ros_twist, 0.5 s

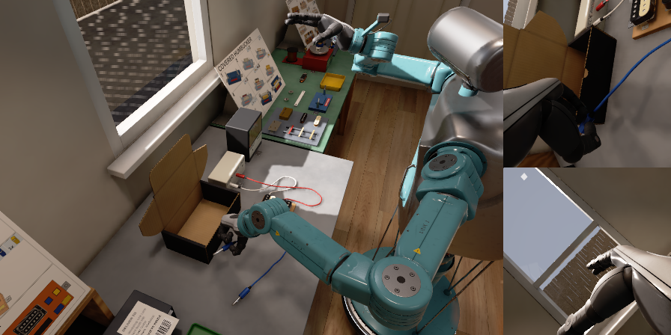R 523 62 1297, 53 84 12, 83 -54 16, 96, tips 15 -12 123, 21 106 124, 4 106 125. L 529 479 866, 14 37 -92, -89 45 5, 2, tips 18 -34 106, 18 -58 108, 6 -44 65. Base. Camera 230 875 1619, 35 -64 -69, -88 -47 -2

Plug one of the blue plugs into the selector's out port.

right_twist: {linear: {x: 0.000, y: 0.000, z: 0.000}, angular: {x: 0.00, y: 0.00, z: 0.00}}
right_gripper: {position: 0.096}
right_thumb: {thumb_x: 0.000, thumb_y: 0.000, thumb_z: 0.000}
right_index: {index_x: 0.000, index_y: 0.000, index_z: 0.000}
right_middle: {middle_x: 0.000, middle_y: 0.000, middle_z: 0.000}
left_twist: {linear: {x: 0.036, y: -0.225, z: 0.011}, angular: {x: 0.12, y: 0.12, z: -0.59}}
left_gripper: {position: 0.000}
left_thumb: {thumb_x: 0.000, thumb_y: 0.000, thumb_z: 0.000}
left_index: {index_x: 0.000, index_y: 0.000, index_z: 0.000}
left_middle: {middle_x: 0.000, middle_y: 0.000, middle_z: 0.000}
cmd_vel: {linear: {x: 0.000, y: 0.000}, angular: {z: 0.000}}
